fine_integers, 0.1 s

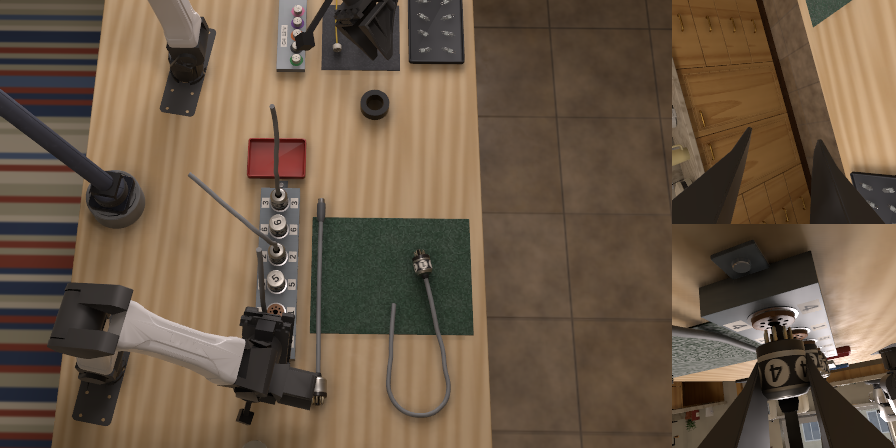R 342 -207 860, -2 76 -65, -100 -2 1, 30. L 440 238 1082, 71 -30 -64, -54 35 -77, 45. Camera 523 -541 2390, -7 34 -94, 98 19 0
34206,-20729,86016,-17298,17072,8043,3014,43978,23839,108175,-12383,21207,-9298,4545

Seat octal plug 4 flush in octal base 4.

34323,-20731,85710,-17397,16959,8040,2013,43976,23834,108164,-12378,21222,-9299,4534
